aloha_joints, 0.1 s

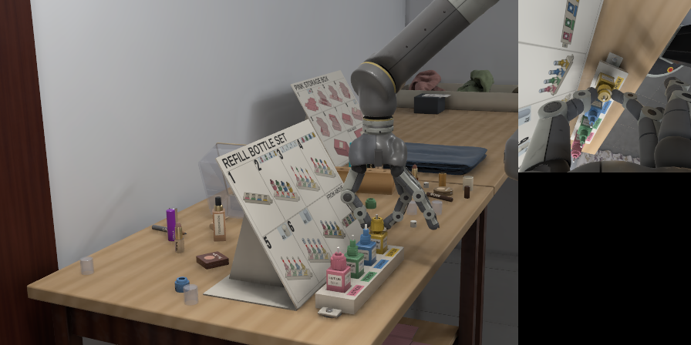R joints -95 45 -66 127 43 57 136, 382 272 99, 0 0 -100, -95 -33 0, 21, tips 0 -23 175, 30 107 170, 0 20 177, -30 107 170. Torso joints 749. Base. Camera -64 1630 543, 45 -86 -24, -89 -46 -3
[-1.664, 0.785, -1.150, 2.210, 0.758, 1.001, 2.379, 0.14, 0.000, -0.023, 0.175, 0.030, 0.107, 0.170, 0.000, 0.020, 0.177, -0.030, 0.107, 0.170, 0.749, 0.000, 0.000, 0.000]

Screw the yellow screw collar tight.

[-1.704, 0.852, -1.210, 2.210, 0.800, 1.074, 2.620, 0.05, 0.000, -0.024, 0.175, 0.030, 0.113, 0.167, 0.000, 0.021, 0.177, -0.030, 0.112, 0.167, 0.749, 0.000, 0.000, 0.000]
